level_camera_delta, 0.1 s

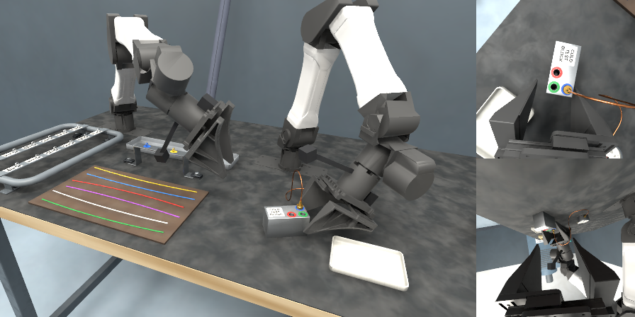R -17 272 530, 80 57 -15, 20 -2 98, 60. L 138 348 467, -50 86 -10, -13 5 99, 64. Camera 380, 2 43 90, 100 -4 0

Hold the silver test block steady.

R500500500500500500500 L501500501500500500500
